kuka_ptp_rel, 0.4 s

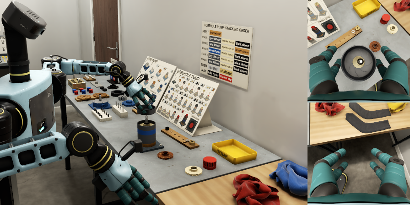R joints 83 96 -75 127 -93 57 -76, 477 -329 240, 60 22 -77, 34 -94 0, 56, tips 19 -36 131, 19 36 131, -19 36 131, -19 -36 131. L joints 85 117 -86 122 -90 49 -87, 422 489 203, 64 -3 -77, -5 -100 -1, 100, tips 19 58 131, 19 -58 131, -19 -50 132, -19 49 132. Torso joints 697. Base. Camera 549 -1050 708, -6 95 -30, 100 7 0

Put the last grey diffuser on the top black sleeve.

R: PTP_REL {A1 -0.02, A2 -0.04, A3 -0.02, A4 -0.08, A5 0.01, A6 -0.02, A7 -0.04}
R: GRIP(57.0)
L: PTP_REL {A1 -0.05, A2 -0.10, A3 -0.02, A4 -0.33, A5 0.82, A6 -0.08, A7 -0.88}
L: GRIP(99.7)
